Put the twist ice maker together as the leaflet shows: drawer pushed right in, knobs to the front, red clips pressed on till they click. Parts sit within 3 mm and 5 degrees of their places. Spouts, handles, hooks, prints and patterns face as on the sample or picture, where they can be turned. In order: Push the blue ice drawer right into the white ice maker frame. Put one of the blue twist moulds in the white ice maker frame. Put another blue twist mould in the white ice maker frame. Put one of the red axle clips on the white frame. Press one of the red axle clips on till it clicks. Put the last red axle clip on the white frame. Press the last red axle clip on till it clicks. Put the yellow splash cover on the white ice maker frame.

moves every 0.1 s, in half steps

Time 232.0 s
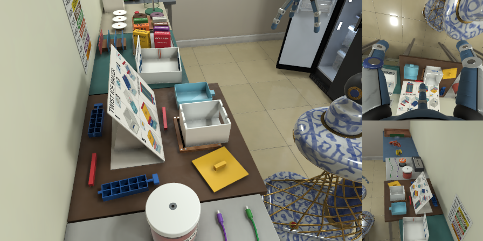C543 R596591480499600501480501402142t500418647i571541647m429541647e653545423

hold
R490502500500504500500t500506500i495497500m505497500
R476504501500510500500t500512500i490494500m510494500
R451514505498520501500t500511500i490494500m510494500
R427530507500532503500t500509499i491495499m509495499
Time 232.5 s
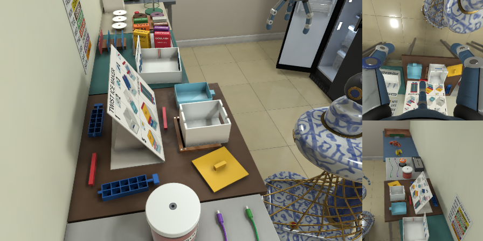C543 R588594481499600500468500405123t500430647i560535647m440535647e651544427

R408542506498540504500t500506500i491495500m509495500
R398548506499544506500t500505500i490495500m510495500
R394554507499546506500t500506500i490494500m510494500
R392556508498546504500t500507500i490494500m510494500
R394556507496548505500t500508500i490494500m510494500
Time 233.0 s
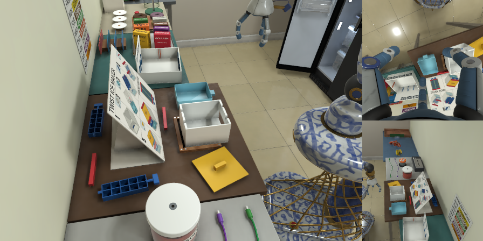C543 R560608483496600499432497427093t500441647i545526647m455526647e636547443

R392560508496550505500t500508500i490494500m510494500
R399566507498552504500t500508500i490494500m510494500
R405574505498556501500t500508500i490494500m510494500
R416576502498558501500t500508500i495497500m505497500
R427576501500554500500t500511500i496498500m504498500
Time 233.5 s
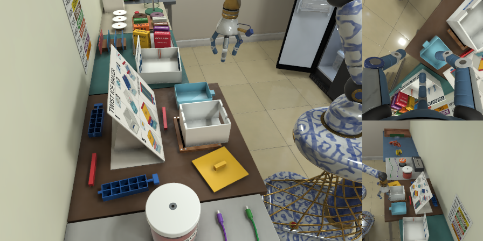C543 R535627484495600499405495470065t500454647i533519647m467519647e615557455

R446564502500542500500t500512500
R466548501500528500500t500504499i492496498m508496498
R483528501500514503500t500512496i481489493m519489493
Rt500502500i498499500m502499500
R500502500501502502500t500501501i507504502m493504502
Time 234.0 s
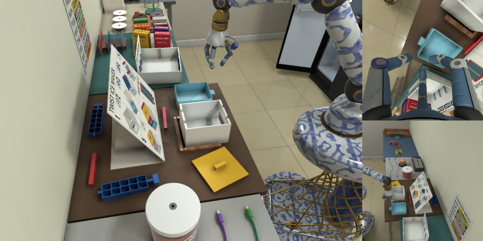C543 R528636485495600499401495487042t500466645i523513645m477513645e607563457

hold
hold
R500502500
R500514500e499518506
R500530500e499534506
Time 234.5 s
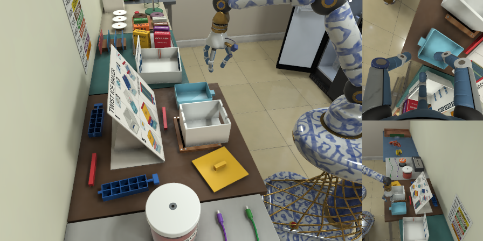C543 R528639485495600500401495488055t500465646i530518647m470518647e607564458

R501542502e500542503
R500550500e498544501
R500548500e498544501
R500546500e498544501
R500544500e497544500
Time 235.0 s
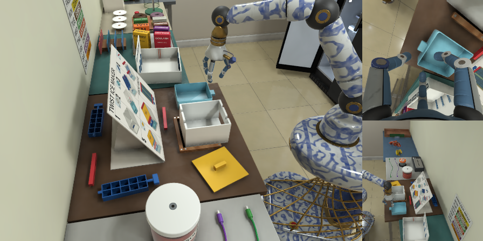C543 R528652485495600500401495488055t500465646i531518647m469518647e607576458

R500542500e497544500
R500540500e500542500
R500540500e500542500
R500536500e500542500
R500530500e500542500
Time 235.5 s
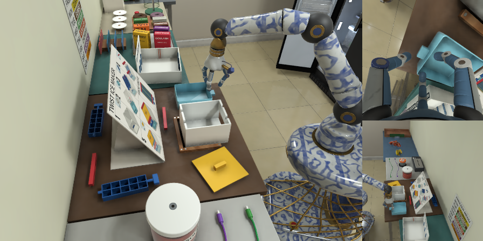C543 R528663485495600500401495488055t500465646i531518647m469518647e607588458

R500516500e500526500
hold
hold
hold
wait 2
R498500497
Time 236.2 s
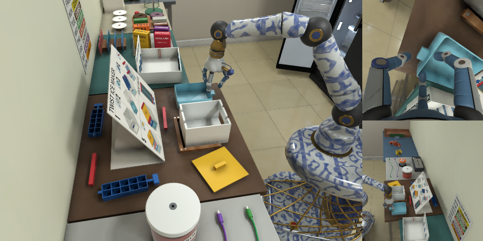C543 R528664485495600500401495488055t500465646i531518647m469518647e607591458

R495502494
R494504492500498500500
R494506495
R494514495
R496522495
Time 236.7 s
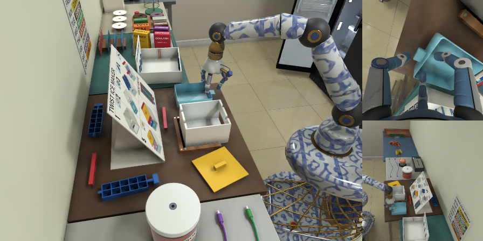C543 R526666483495600500401495487055t500465646i531518647m469518647e606592458

R498526497
R499524498t500502500i498499500m502499500
R500516500t500504499i494497498m506497498
R500506500t500501500i499499500m502499500
Rt500505499i494496499m506496499
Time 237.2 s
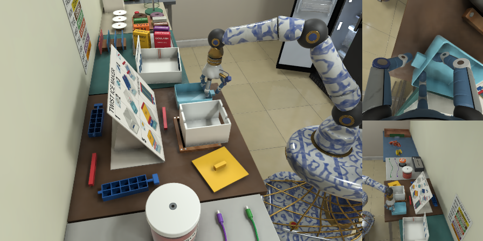C543 R526671483495600500401495487048t500467646i527516646m473516646e605593458

R500500500t500501501i500499501m500499501
Rt500506501i495497501m505497501
Rt500510501i492495501m508495501
Rt500512500i490494500m510494500
Rt500498500i489494500m511494500
